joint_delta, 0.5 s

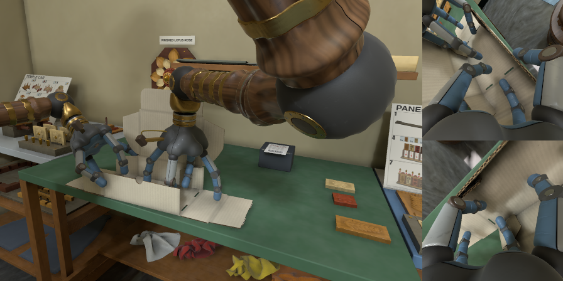R joints 40 51 -92 93 51 -86 48, 657 -102 39, 3 6 -100, 100 9 4, 38, tips 0 -32 178, 105 0 179, -1 25 179, -104 0 179. L joints 59 25 -73 87 73 -81 13, 630 86 50, 1 -78 -63, -100 -1 -1, 152, tips 0 70 177, 15 0 178, 1 -102 179, -37 -1 176. Torso joints 414. Base. Camera 81 -422 360, 89 37 -27, 39 -92 4

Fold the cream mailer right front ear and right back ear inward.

R682496529543636551318518t500494501i478500500m502513500r524500500 L497496505483514507480484t500496498i500500500m499510502r484500504 T499 B500500500
